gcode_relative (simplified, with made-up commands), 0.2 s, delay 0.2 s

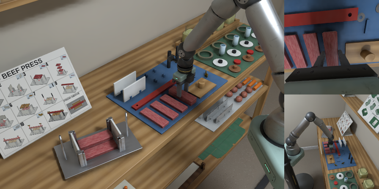R 335 -356 47, -1 1 -100, -76 -64 0, 43. Base. Camera 624 676 892, -7 -77 -63, -99 10 -1

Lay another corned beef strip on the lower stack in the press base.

G91 G1 X1.0 Y0.4 Z14.0 A0.0 B0.0 C0.3 S41.3
